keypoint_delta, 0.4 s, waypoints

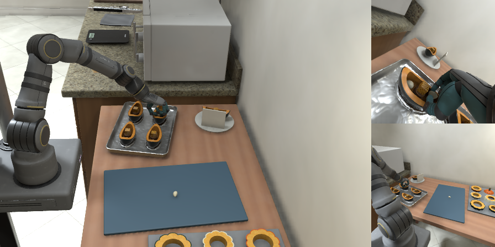R -59 850 1248, 13 99 3, 98 -12 -18, 4, tips 15 26 91, 15 48 93, 5 37 59. Base. Camera 1746, 3 58 82, 100 -5 0

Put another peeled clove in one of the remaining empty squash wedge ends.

R500500500496500501504499499t500498499i500503499m500500500 B500500500
